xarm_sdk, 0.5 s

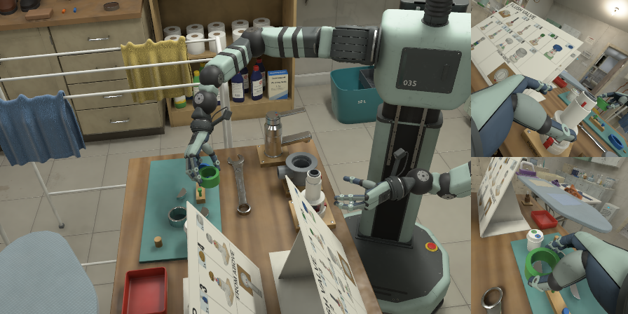R 439 -535 133, 29 49 -82, 86 -50 1, 53, tips 13 8 105, 19 75 107, 6 72 106, -8 36 47. L 411 -171 123, -12 -99 -9, -99 12 0, 78, tips 13 7 104, 20 -82 107, 5 -86 105, -8 -34 56. Base. Camera 1326 -135 950, -74 -26 -62, -29 95 -6
right.set_servo_cartesian([439.5, -534.5, 132.8, 179.6, -34.8, 59.9])
right.set_gripper_position(560)
right.move_thumb(13.5, 7.6, 104.9)
right.move_index(19.3, 75.0, 107.3)
right.move_middle(5.6, 71.7, 105.5)
right.move_ring(-8.3, 35.7, 47.2)
left.set_servo_cartesian([410.6, -171.2, 122.8, -177.7, -84.6, -99.2])
left.set_gripper_position(826)
left.move_thumb(12.7, 7.2, 104.0)
left.move_index(19.6, -81.8, 106.5)
left.move_middle(5.3, -85.7, 105.3)
left.move_ring(-8.4, -33.6, 55.5)
base.move(0.0, 0.0, 0.0)

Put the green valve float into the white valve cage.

right.set_servo_cartesian([426.0, -420.2, 175.0, 180.0, -34.9, 75.7])
right.set_gripper_position(403)
right.move_thumb(12.9, 21.4, 103.8)
right.move_index(19.3, 74.8, 107.4)
right.move_middle(5.5, 58.1, 103.3)
right.move_ring(-8.2, 35.0, 47.9)
left.set_servo_cartesian([410.4, -171.3, 122.8, -177.5, -84.6, -99.3])
left.set_gripper_position(829)
left.move_thumb(12.8, 7.3, 104.0)
left.move_index(19.8, -85.5, 105.2)
left.move_middle(5.2, -85.3, 105.2)
left.move_ring(-8.4, -33.9, 56.0)
